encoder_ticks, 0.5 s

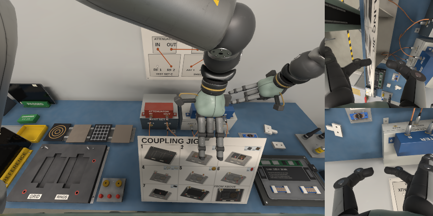R joints 133 70 -127 113 -72 0 42, 547 -409 237, 38 0 -93, 2 100 0, 22, tips 0 -20 129, 23 99 133, 0 19 131, -23 103 129. L joints 136 -8 -111 98 -49 52 24, 355 -128 284, -21 2 -98, 98 -2 -21, 30, tips 0 25 129, 23 -103 129, 0 -23 131, -23 -103 129. Torso joints 725. Base. Head 0 49. Camera 132 -3 648, 66 0 -75, 0 -100 0
3565,2843,606,3329,1229,2048,2521,22,0,-20,129,23,99,133,0,19,131,-23,103,129,3592,1954,784,3161,1496,2645,2322,30,0,25,129,23,-103,129,0,-23,131,-23,-103,129,725,0,0,2048,2048,2602

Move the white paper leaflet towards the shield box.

3565,2843,606,3329,1229,2048,2521,22,0,-21,129,23,102,129,0,20,131,-23,103,129,3554,1951,795,3203,1503,2583,2358,20,0,20,129,23,-103,129,0,-18,131,-23,-103,129,725,0,0,2048,2048,2602
